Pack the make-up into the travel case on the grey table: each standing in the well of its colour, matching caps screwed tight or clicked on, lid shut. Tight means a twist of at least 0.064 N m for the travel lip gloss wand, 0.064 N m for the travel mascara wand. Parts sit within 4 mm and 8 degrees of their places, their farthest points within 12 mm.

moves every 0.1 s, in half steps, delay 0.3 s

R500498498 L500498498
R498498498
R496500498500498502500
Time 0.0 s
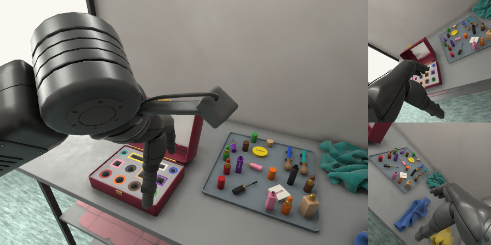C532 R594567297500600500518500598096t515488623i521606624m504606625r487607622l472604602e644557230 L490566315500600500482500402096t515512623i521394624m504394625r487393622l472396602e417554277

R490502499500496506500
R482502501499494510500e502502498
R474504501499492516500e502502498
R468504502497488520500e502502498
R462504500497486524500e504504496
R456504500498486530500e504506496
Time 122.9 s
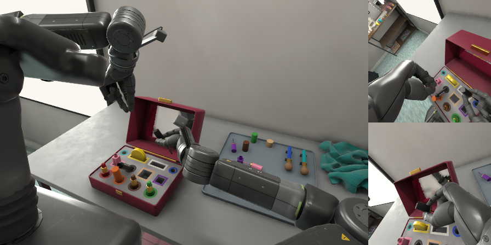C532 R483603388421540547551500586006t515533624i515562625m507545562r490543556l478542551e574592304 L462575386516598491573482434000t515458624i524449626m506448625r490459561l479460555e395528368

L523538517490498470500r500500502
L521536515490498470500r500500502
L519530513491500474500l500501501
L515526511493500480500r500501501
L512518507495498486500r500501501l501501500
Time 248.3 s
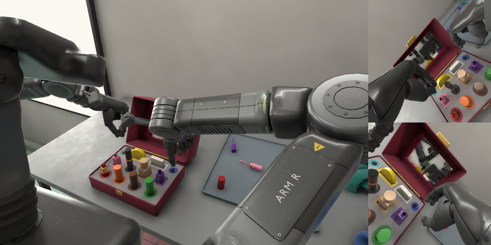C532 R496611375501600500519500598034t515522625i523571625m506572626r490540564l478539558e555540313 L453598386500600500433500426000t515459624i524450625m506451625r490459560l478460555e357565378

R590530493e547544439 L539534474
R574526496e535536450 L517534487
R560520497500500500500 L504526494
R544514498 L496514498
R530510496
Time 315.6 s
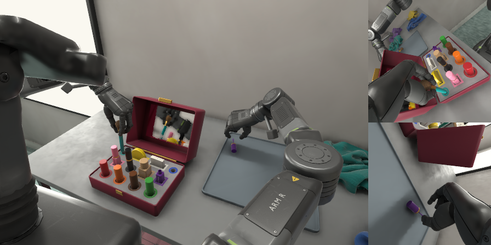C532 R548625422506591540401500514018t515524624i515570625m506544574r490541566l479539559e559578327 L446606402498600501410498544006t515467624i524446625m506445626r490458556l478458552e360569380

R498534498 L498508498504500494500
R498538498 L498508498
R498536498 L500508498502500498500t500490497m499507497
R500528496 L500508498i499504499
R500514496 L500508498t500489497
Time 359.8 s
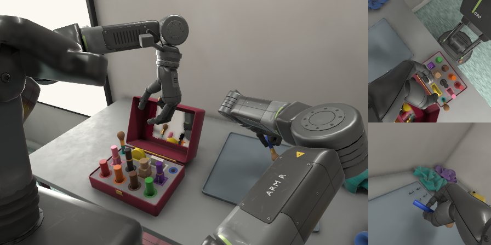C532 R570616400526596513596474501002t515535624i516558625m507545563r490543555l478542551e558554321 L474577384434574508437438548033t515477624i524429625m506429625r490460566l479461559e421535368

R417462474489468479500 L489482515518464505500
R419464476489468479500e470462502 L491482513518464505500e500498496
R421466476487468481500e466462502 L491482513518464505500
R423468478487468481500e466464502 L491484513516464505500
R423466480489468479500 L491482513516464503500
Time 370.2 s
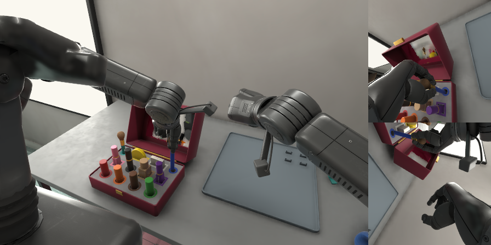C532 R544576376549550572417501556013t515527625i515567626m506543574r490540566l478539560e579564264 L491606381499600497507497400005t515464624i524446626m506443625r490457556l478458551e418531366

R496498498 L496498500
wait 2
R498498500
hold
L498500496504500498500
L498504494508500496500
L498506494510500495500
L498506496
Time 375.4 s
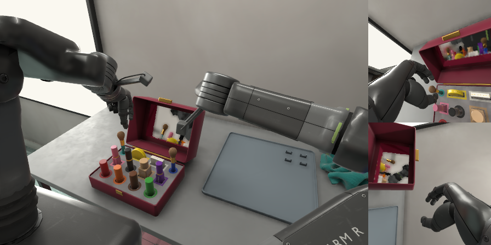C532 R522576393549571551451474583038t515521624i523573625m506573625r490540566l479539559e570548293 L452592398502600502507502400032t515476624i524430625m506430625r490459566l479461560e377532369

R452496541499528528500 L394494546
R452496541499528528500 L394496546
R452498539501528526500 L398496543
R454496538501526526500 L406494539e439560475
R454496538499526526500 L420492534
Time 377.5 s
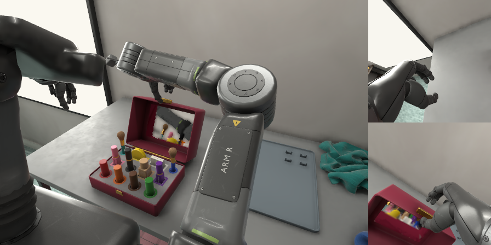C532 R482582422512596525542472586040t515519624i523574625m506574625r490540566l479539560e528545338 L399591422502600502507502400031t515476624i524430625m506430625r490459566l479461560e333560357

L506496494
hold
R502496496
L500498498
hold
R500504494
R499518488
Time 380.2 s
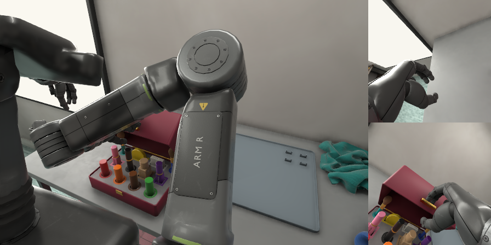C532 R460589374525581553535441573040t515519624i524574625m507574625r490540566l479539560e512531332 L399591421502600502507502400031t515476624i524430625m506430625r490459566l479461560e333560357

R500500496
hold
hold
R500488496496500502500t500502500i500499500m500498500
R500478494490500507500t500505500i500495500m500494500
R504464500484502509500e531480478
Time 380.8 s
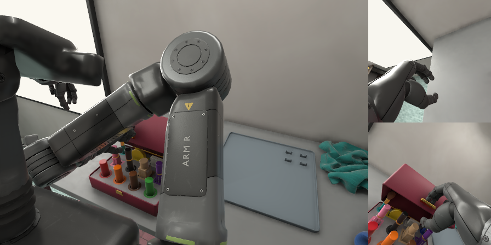C532 R459591370527579555534439572041t515519624i524575625m506574626r490540566l479539560e506531334 L400590421502600502507502400031t515476624i524430625m506430625r490459566l479461560e333560357

R509452510481502511500t500504500i500495500m500494500e538468464
R518438535481500511500t500504500i500495500m500494500e552476465
R529426559482500509500t500504500i500495500m500494500e559492477
R536420574484500509500t500504500i500495500m500494500e555502485
R538424576484500509500t500504500i500495500m500494500e542506490
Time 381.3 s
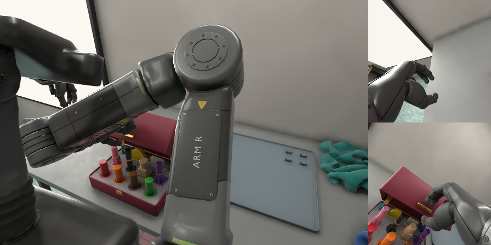C532 R459585371523586546538448577030t515524624i524570625m506568626r490540566l479539560e512528330 L399591421502600502507502400031t515476624i524430625m506430625r490459566l479461560e333560357

R538448574486500507500t500504500i500495500m500494500
R538476572486500507500t500505500i500495500m500494500
R529518557490500507500t500505500i500495500m500494500
R520546535494500504500t500505500i500495500m500494500
R504550502496500502500t500505500i500495500m500495499
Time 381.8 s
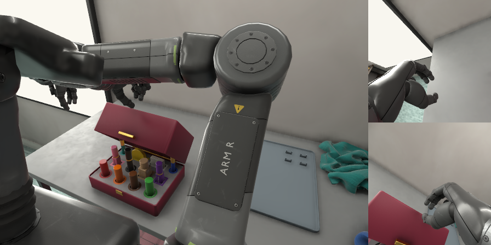C532 R467568388516593532542464584016t515529624i524562625m506559626r490540566l479539560e524528326 L400591421502600502507502400031t515476624i524430625m506430625r490459566l479461560e333560357

R491540474496500502500t500505500i500494500
R478530453492500504500t500505500i500495500e496500502
R473522443488500507500t500505500e492496500
R473520441484500507500t500502500e492496500
R475522441482500509500t500505498i499496499m500498499r500500499l500500499
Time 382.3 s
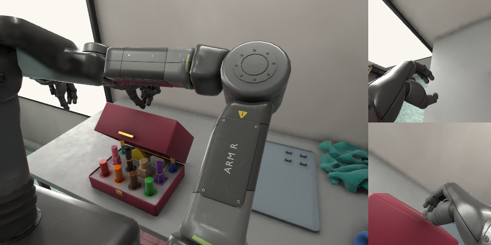C532 R470577395512596525543472586000t515537625i524554626m506550625r490540566l479539560e527534330 L400591422502600502507502400031t515476624i524430625m506430625r490459566l479461560e333560357

R475526443482500509500i499497499r500500497l500500497
R475530445482500509500
R475534447482500507500r500500497l501500497
R477536451484500507500r500501498l501501498
R480538453488500507500r500501498
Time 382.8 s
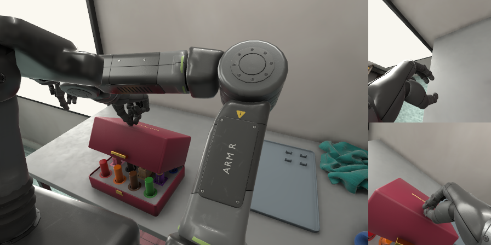C532 R463584380506599513544486589000t515541624i524550626m506550625r490540565l478539559e526534331 L399590421502600502507502400031t515476624i524430625m506430625r490459566l479461560e333560357

R482540455492500504500l500501499
R484536461
R486532469e482500507
R491526474
R493520482
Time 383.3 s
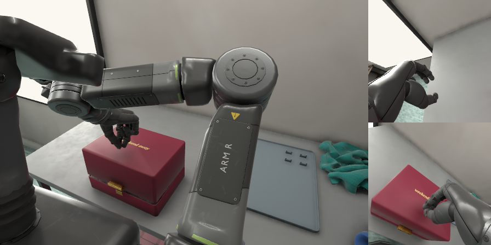C532 R456594367500600501545499590000t515541624i523550626m506550625r490541561l479540556e523538334 L399591421502600502507502400031t515476624i524430625m506430625r490459566l479461560e333560357

R497518490
R500518496t501505499i499497499m500497499
R502522498t501509497i499495498m500495498r500501499l500500499
R502524498t501511497i499495498r500501497l500501498
hold
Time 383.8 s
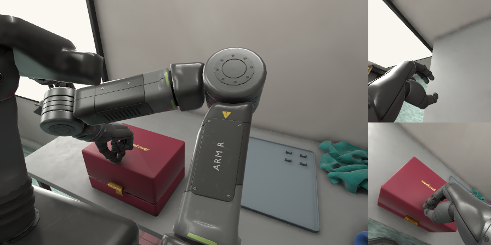C532 R454600362500600501545499589000t515542624i523550626m506550625r490541561l479540555e521538336 L399590421502600502507502400031t515476624i524430625m506430625r490459566l479461560e333560357

Rr500501497l500501498
R504522502l500501498
Rr500501498l500500498
Rt502509496
R504518502t501507497i499498499m499498498r499500500l500499500
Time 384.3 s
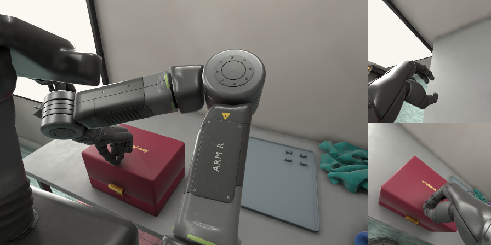C532 R453601362499600501545500590000t515542624i524549625m507549625r490542558l478542553e520539336 L399590421502600503507502400031t515476624i524430625m506430625r490459566l479461560e333560357

R504512502t501497499i501507500m500507500r499500503l500500502
R504502500t501487501i501513501m501517501r500497505l501497505
R504492500t501483501i500515501m501518501r500499505l501498504
R504478498t500482502i501519501m500516501l500499503
R508466498t500492500i500514500m499508500r500500502l500500502
R524458493i500506500m499502500r500500502
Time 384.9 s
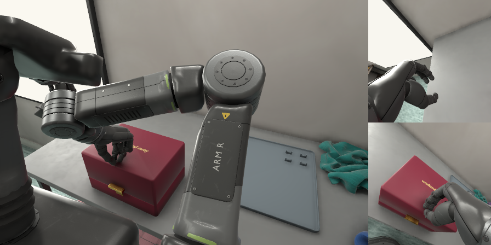C532 R454601362500600500545500590007t515536624i524555625m507560625r490541560l478540555e521539336 L399591421502600502507502400031t515476624i524430625m506430625r490459566l479461560e333560357

R550458489i499500500r500500502l501500502e548482467
R573456488i500498500m500499500r500500502e567468442
R591452485m500499500r500500502l501500502e582472430
R595448483
R597448483r500499501
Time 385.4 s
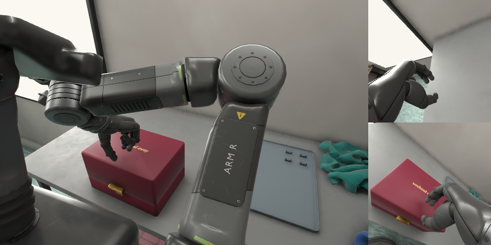C532 R461593361500600500545500590031t515524624i524570625m506570625r490541564l478539558e526536332 L399590421502600502507502400031t515476624i524430625m506430625r490459566l479461560e333560357

R589454485t500501500
R575460488
R558468491
R540478492
R524486495
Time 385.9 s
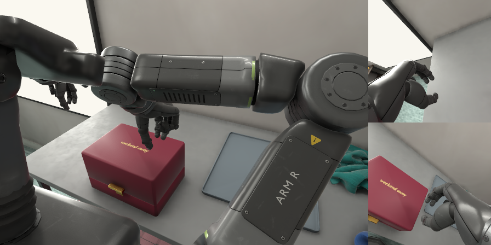C532 R484580358500600500544500590031t515524624i524569625m506569625r490540566l479539560e548534315 L400590421502600502507502400031t515476624i524430625m506430625r490459566l479461560e333560357

R512494497
R504498498
hold
hold
hold
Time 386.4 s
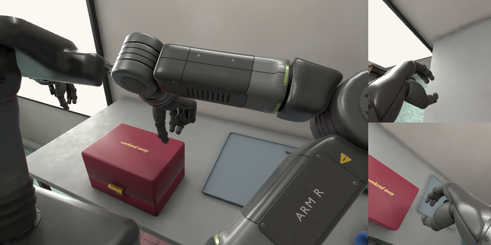C532 R492576357500600500544500590030t515525624i524569625m506569625r490540566l479539560e555536308 L399590421502600502507502400031t515476624i524430625m506430625r490459566l479461560e333560357

hold
hold
hold
hold
hold
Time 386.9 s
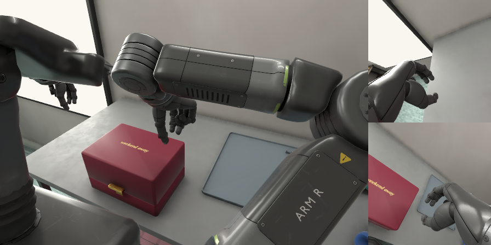C532 R492577357500600500545500590030t515525624i524569625m506569625r490540566l479539560e555536308 L399590421502600502507502400031t515476624i524430625m506430625r490459566l479461560e333560357

hold
hold
hold
hold
hold
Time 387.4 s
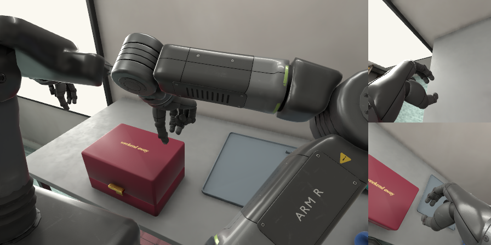C532 R492577357500600500545500590030t515525624i524569625m506569625r490540566l479539560e555536308 L399590421502600502507502400031t515476624i524430625m506430625r490459566l479461560e333560357

done
